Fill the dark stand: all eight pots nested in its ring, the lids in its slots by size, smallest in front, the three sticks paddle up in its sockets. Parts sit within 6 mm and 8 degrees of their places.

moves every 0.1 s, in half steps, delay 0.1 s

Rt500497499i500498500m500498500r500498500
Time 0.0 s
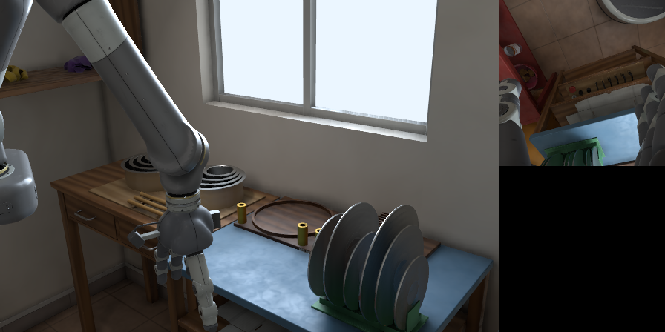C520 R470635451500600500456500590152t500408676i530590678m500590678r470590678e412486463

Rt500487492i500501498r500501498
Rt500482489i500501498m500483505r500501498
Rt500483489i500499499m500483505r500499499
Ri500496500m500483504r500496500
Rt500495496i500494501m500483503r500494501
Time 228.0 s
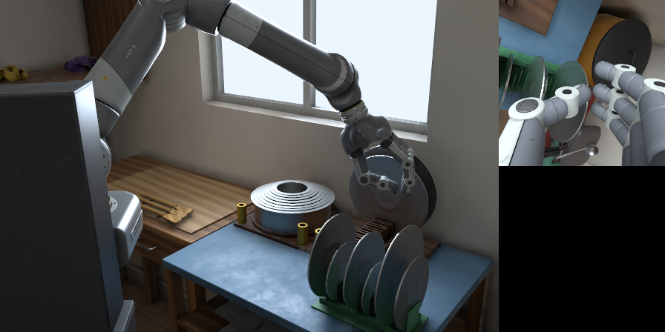C520 R576612509545588483582452468002t500499669i530524678m500525678r470525678e456512537

R483510428500536500500
R484510431498534501500
R487510439498530501500
R491508457498522501500
R494504470500514500500
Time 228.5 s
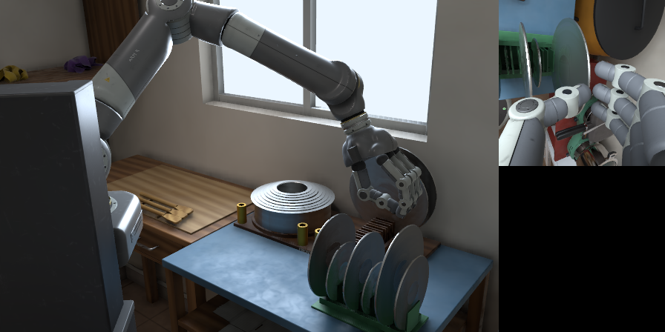C520 R572614490538588470568452445002t500499669i530524678m500525678r470525678e460518541

hold
R499500496
R500500500498500501500
hold
hold
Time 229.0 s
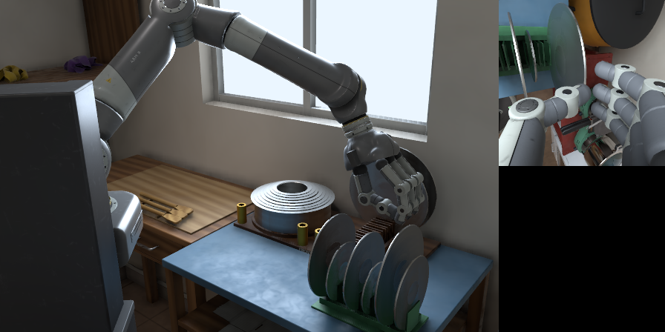C520 R572615488536588468566452442002t500499669i530524678m500525678r470525678e460518541

Rt500508495i500504500m500505501r500504500
Rr500505500
Rt500507495i500504500m500505500r500505500
Ri500505500m500505500r500505500
Ri500505500m500505500r500505500
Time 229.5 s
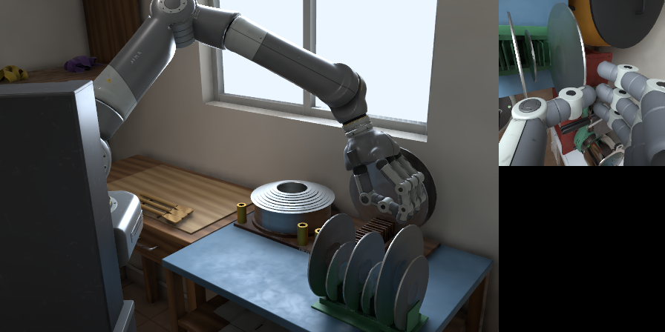C520 R572615488536588468566452442000t500506665i530528678m500529678r470530678e460518541

Ri500505500m500505500r500506500
Ri500505500m500505500r500506500
Ri500505500m500505500r500506500
Rt500501499i500505500m500506500r500506500
Ri500505500m500506500r500506500
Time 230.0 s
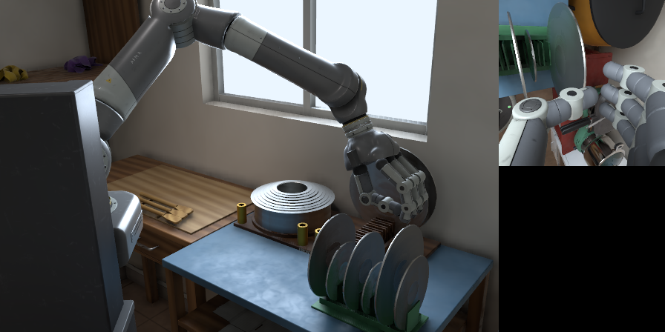C520 R572615488536588468566452442006t500508664i530536679m500537678r470538678e460518541

Rt500501499i500505500m500506500r500505500
Ri500505500m500505500
R498502501i500505500r500502500
R498510501t500500501
R498520501
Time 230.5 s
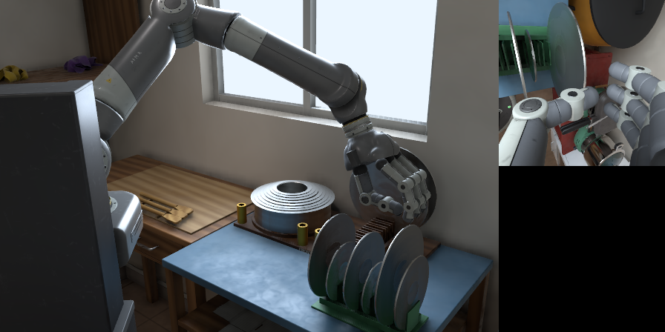C520 R572615488536588468566452442012t500508663i530543678m500544678r470544678e460519542

R499534498
R500542500
R502538499
R502530499
R504522494
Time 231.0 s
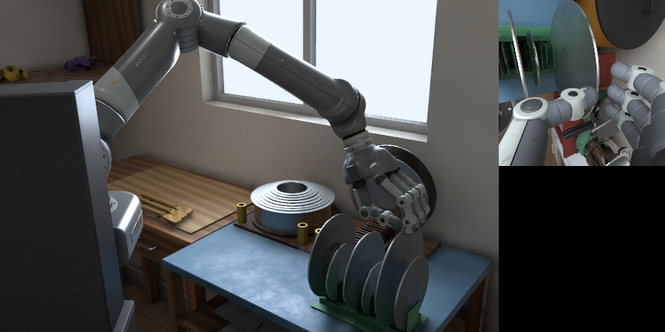C520 R572625488536588468566452442013t500508664i530544678m500544678r470544678e464522542

R506516494
hold
hold
hold
hold
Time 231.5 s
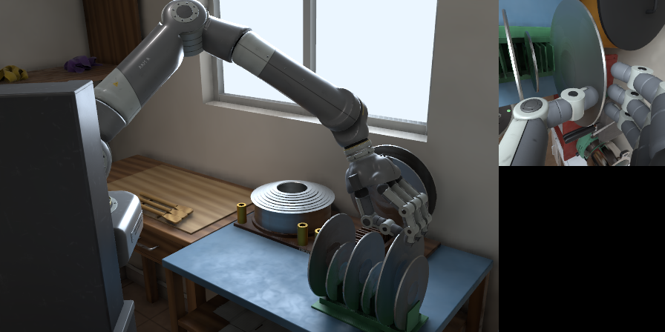C520 R573627487536588468566452442013t500508664i530544678m500544678r470544678e465523542

Ri500494500m500494500r500494500
Ri500497501m500497501r500497501
Ri500492499m500492499r500492499
Ri500492499m500492499r500492499
Ri500492499m500492499r500492499
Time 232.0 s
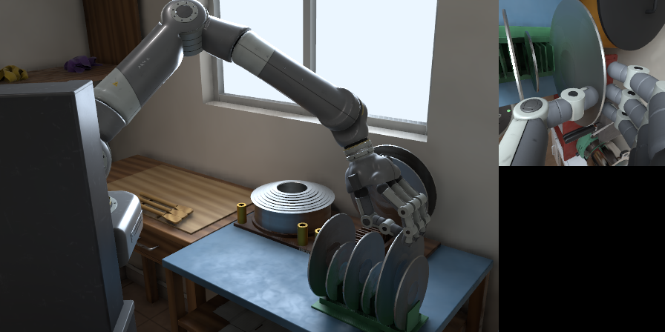C520 R573627487536588468566452442005t500508664i530537678m500537678r470536678e465523542

Ri500492499m500493499r500493499
Ri500493499m500493499r500493499
Ri500493499m500493499r500493499
Ri500493499m500494499r500494499
Rt500501498i500493498m500493498r500493498
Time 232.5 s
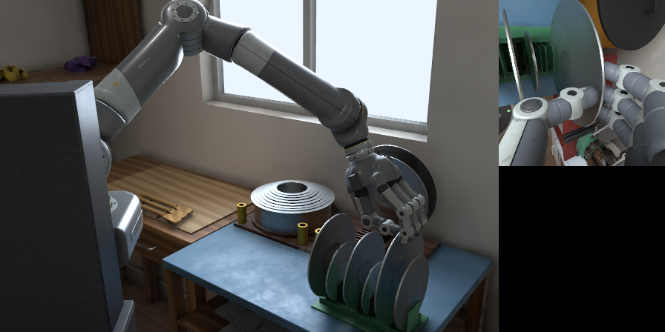C520 R573627487536588468566452442000t500507664i530527677m500528677r470528677e465523542

Rt500503496m500493498r500493498
R500502500501500502500t500504495
Rt500506494
Rt500506496i500495499
R499500498t500506499
R499498498
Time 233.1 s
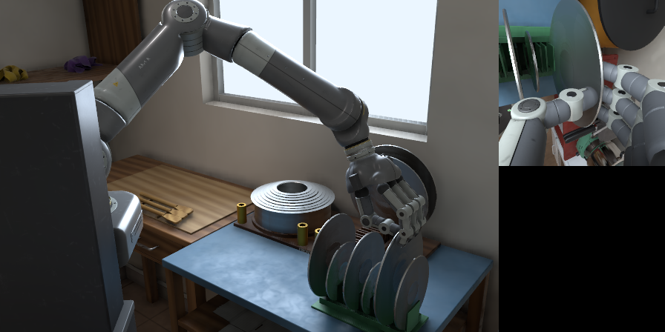C520 R573627487536588468566452442000t500507662i530526676m500526676r470526676e465523542

R500498500
R498494501t500499501
R498486501t500498502
R498472501t500497502
R499460503
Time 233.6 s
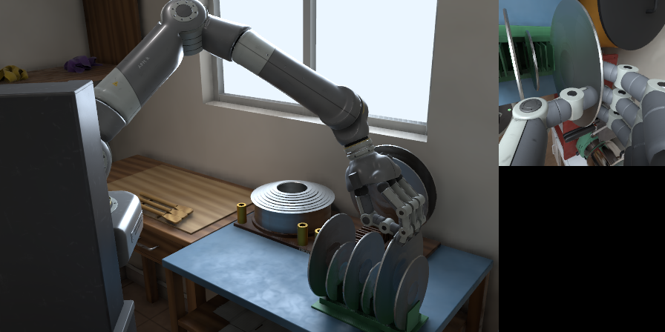C520 R572625487536588468566452442000t500506665i530526677m500526677r470526676e464522541

R499446504t500502499
R498434505t500506497
R499428509500496500500
R501428515500492500500
R504438524500486500500
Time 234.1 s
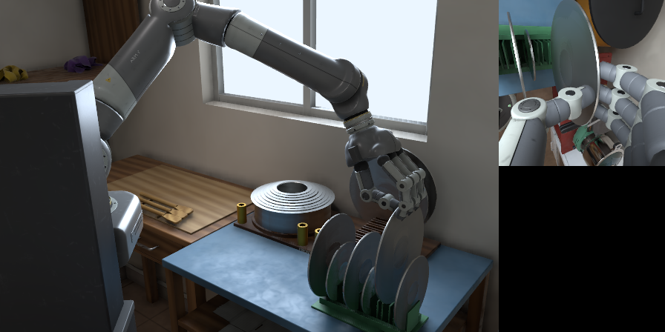C520 R572607489537588470568452444000t500505666i530525677m500525676r470525676e458515539

R504452535500482500500
R506466547499476498500
R507478555499470498500
R507488561499466498500
R508492565500464500500
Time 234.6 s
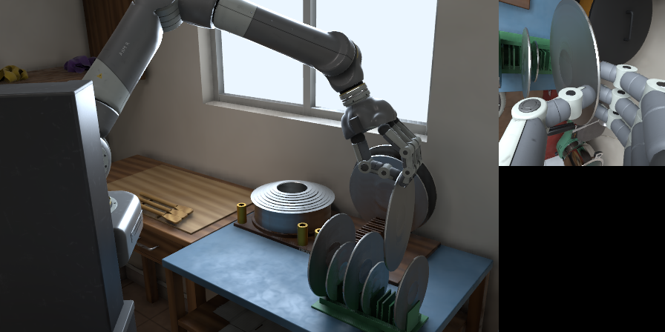C520 R574599500543587478578451460000t500505666i530525677m500525676r470525676e452507535

R509494567502462499500
R509494567501462497500
R510494569501462497500
R510494569501462497500
R511494568501462497500
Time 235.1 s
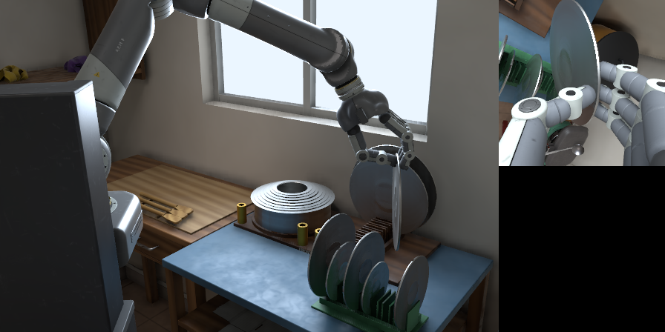C520 R577597520549587495586451490000t500505666i530525677m500525676r470525676e451501527

R511494566502462499500e510492480
R509494567502462499500e514496480
R510496569501462497500
R511494566501462497500
R511492566502462499500
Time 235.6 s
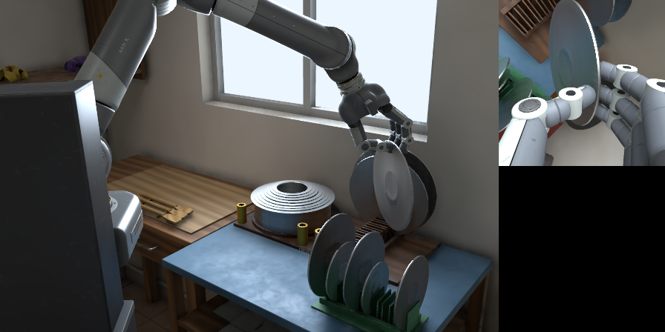C520 R580596539549586513584449521000t500505666i530525677m500525676r470525676e455501522

R511494568502462499500
R511496566501462497500
R510496564501462497500
R509500561502464499500
R509504554502468499500
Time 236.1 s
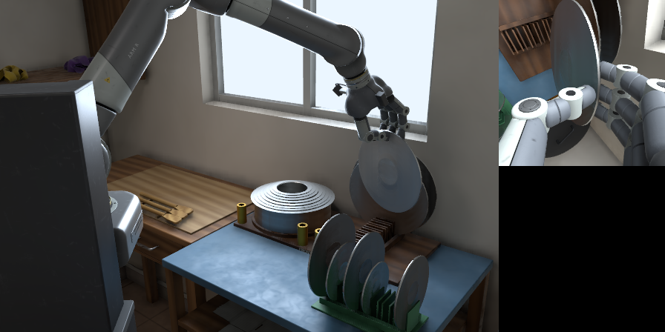C520 R582595558542586530570449549000t500505666i530525677m500525676r470525676e463504519

R508510548502472499500
R507516538500478500500
R504522530500484500500
R502528523501490497500
R501530515501494497500
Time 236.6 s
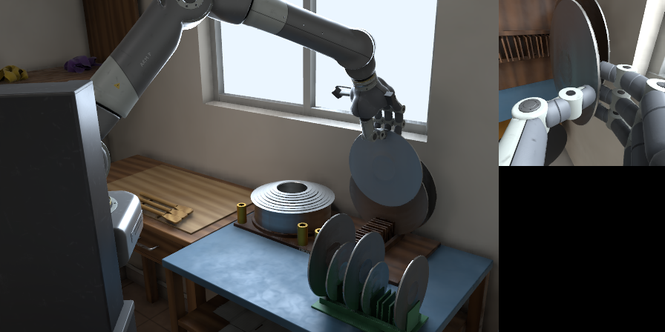C520 R584599569535586538558449563000t500505666i530525677m500525676r470525676e469509519

R500528506
R501526502
R498526501
R500524500
R500520500
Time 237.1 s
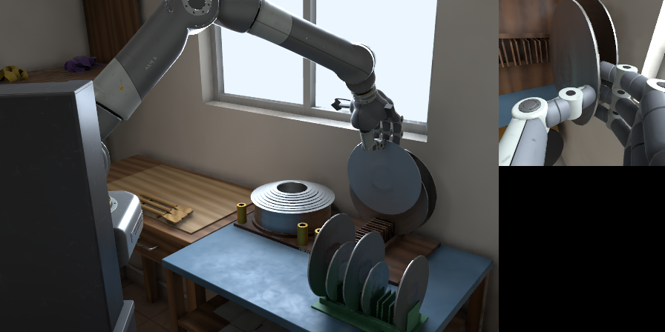C520 R584607571535585539557448564000t500505666i530525677m500525676r470525676e472512520

R500518500
R500512500
R499508498
R499504498
hold
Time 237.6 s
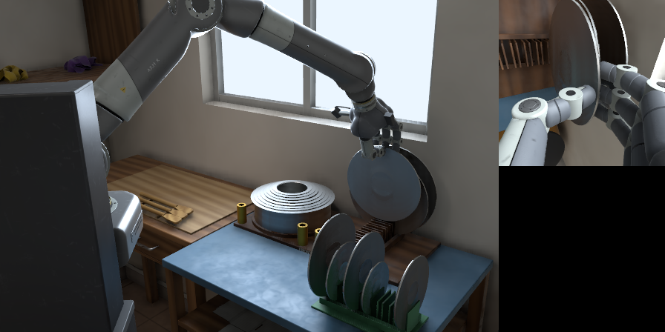C520 R585611571535585539557448564000t500505666i530525677m500525676r470525676e473513520

hold
hold
R498500501502500499500
hold
R499498498502498499500
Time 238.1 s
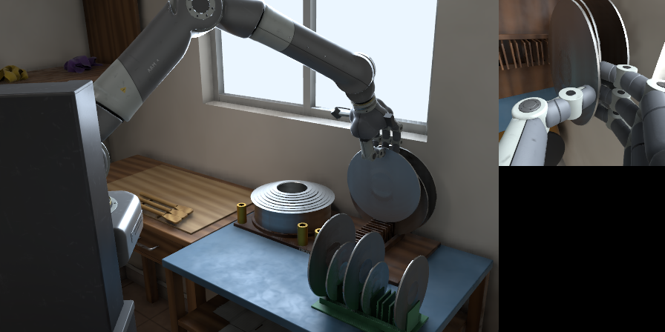C520 R584612571535585539557448564000t500505666i530525677m500525676r470525676e473513520

R499496498503498497500
hold
hold
R499500503502500499500
hold
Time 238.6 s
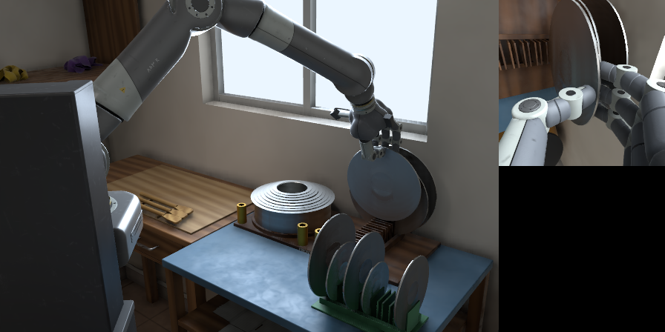C520 R584611571536584541555446563000t500505666i530525677m500525676r470525676e473512518

R499498498
hold
hold
R500500500
R500502500
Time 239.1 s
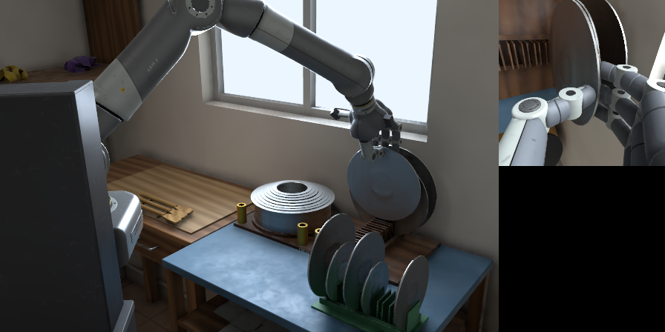C520 R584611571536584541555445563000t500505666i530525677m500525676r470525676e473512518

R501504502
R503504501
R503502501
R502502499
R500506500
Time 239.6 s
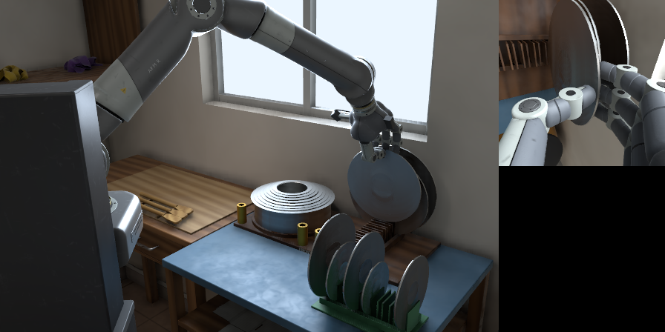C520 R585612571536584541555445563000t500505666i530525677m500525676r470525676e474513518

R500510500
R500508500
hold
hold
hold
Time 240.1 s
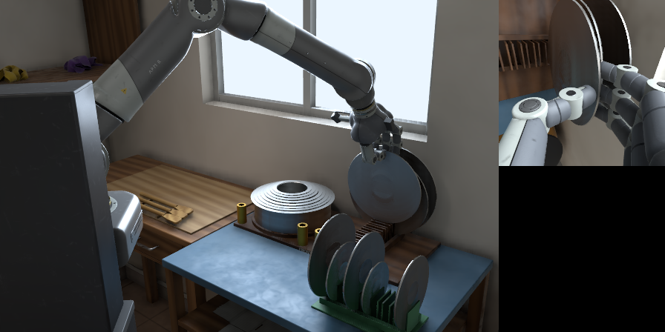C520 R585613571536583542555445563000t500505666i530526677m500526676r470525676e474513518

R498498501
R498494501
R499494498
R499496496
R499504498
R498510501
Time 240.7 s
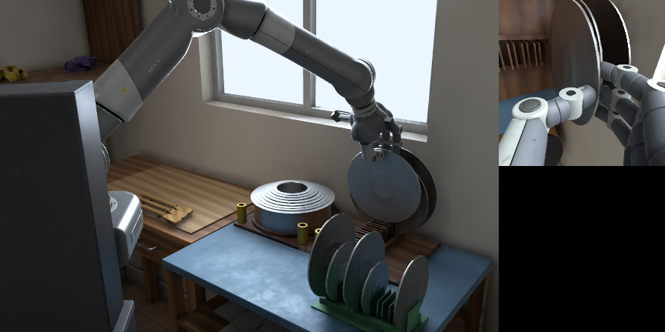C520 R585614571536584541555445563000t500505666i530526677m500526676r470525676e474513518

hold
R499502498
hold
hold
R500510500
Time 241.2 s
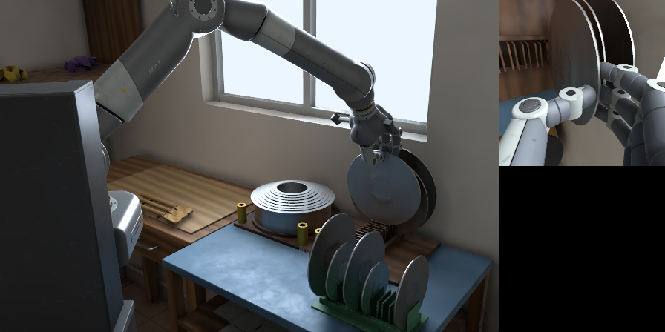C520 R585614571536584541555445563000t500505666i530526677m500526676r470525676e474513518

R501522502
R504528505498500501500
R508526510495500504500
R509522514494500506500
R513520512494500506500
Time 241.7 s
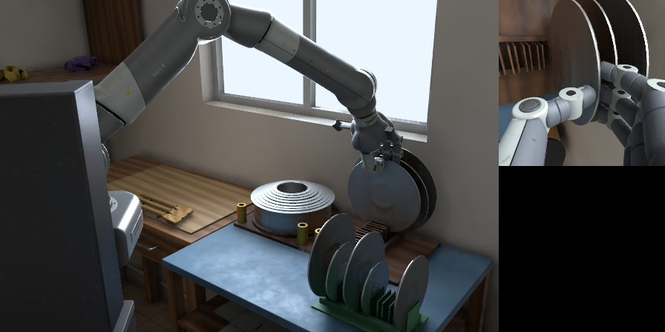C520 R586621572533586539557449565000t500505666i530526677m500526676r470525676e477518522

R510516509495500504500
R504512505496500501500
R497506497501500497500
R493504492505500496500
R492502488507500495500
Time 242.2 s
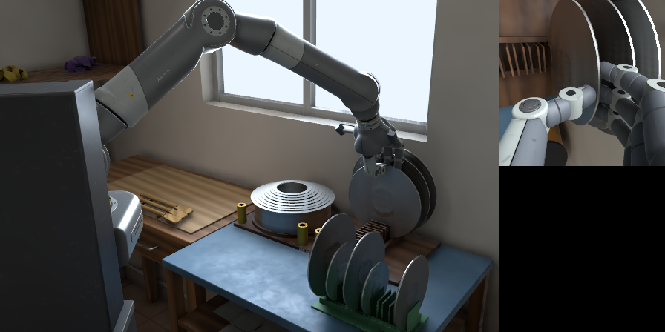C520 R587625573533587538557450565000t500505666i530526677m500526676r470525676e479521523

R490502491504500494500
R494502494
hold
hold
hold
hold
